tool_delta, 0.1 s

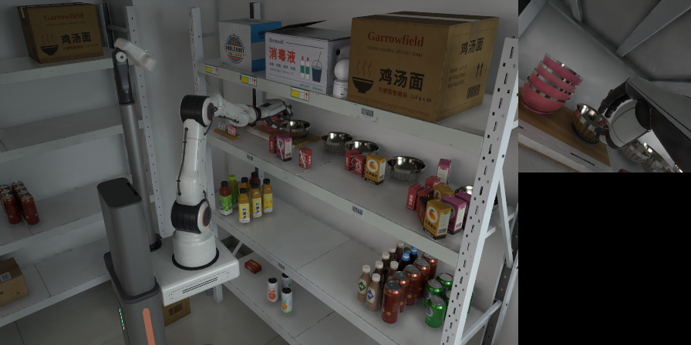R 101 662 1945, 53 74 42, 58 -67 46, 33, tips 21 39 176, 33 94 178, 9 94 178, -14 57 94, -30 55 85. Camera 768, -1 43 90, 100 3 0

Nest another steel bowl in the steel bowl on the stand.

R471515477499497503501t500500501i500501500r500500500l500500500
